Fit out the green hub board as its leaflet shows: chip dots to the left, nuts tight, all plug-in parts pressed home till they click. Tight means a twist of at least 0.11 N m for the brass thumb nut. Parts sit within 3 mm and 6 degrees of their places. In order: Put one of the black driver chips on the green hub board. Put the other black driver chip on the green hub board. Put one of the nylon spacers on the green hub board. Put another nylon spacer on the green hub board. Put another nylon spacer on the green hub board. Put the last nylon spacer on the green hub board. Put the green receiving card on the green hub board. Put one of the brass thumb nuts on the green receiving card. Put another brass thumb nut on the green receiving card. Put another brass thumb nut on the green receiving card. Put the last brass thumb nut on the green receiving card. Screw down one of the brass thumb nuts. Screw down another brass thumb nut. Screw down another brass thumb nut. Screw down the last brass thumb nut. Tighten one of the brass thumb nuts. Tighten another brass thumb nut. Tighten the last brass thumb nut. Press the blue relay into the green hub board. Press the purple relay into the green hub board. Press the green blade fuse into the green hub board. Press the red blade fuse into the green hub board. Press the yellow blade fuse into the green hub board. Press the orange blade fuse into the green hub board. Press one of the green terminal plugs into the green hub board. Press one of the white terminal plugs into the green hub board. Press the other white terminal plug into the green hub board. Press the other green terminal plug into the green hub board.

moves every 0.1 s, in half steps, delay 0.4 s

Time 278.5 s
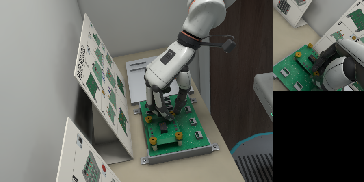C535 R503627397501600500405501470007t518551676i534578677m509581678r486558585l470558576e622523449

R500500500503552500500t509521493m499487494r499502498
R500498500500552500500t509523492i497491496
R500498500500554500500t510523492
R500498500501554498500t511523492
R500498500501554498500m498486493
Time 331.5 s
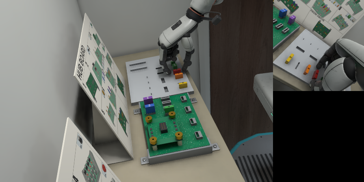C535 R514636469498600499401498490021t521537676i522597678m509561605r486557594l469555584e632524443

Rt500503500i500495500
Rt500503500i500495500
hold
Rt500503500i501495500
Ri501495500
Rt500501500i500498499
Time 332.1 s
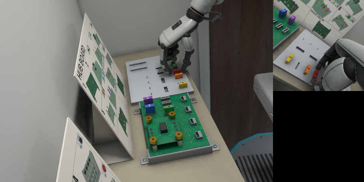C535 R514636469498600499401498490015t521540676i521591678m509561605r486557594l469555584e632524443

Rt500504499i500495498m500500498r500500498l501501498
Rt501509498i501492497m500499495r500500496l501501496
Rr500500496
Rt501510498i501492498m500500495r500500496l501501496
Rm500500495r500500496l501501497
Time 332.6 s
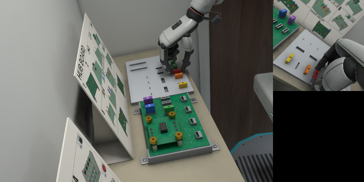C535 R514636469498600499401498490013t521541676i522588678m509562605r486557593l470555584e632524443

Rr500500496l501501497
R500496500i501491498m500500496r500501496l500501497
R500492500m500500496r500501496l500501497
R500484500
R500478500m500500496r499501496l500501497
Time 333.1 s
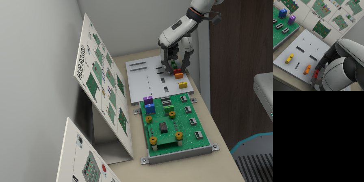C535 R514636469498600499401498490011t522543676i522588678m510561597r486557587l470557578e632524443

R502474501
R502476501m499501497r499501497l500501498
R500484500
Rm500502498r500502499
hold
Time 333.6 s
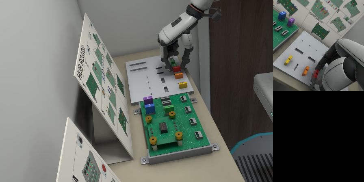C535 R514631469498600499401498490011t522542676i522588678m510561591r486559581l469559573e635525442

hold
R497486482
R492474463
R486472435
R481480415
R479486404498498499500
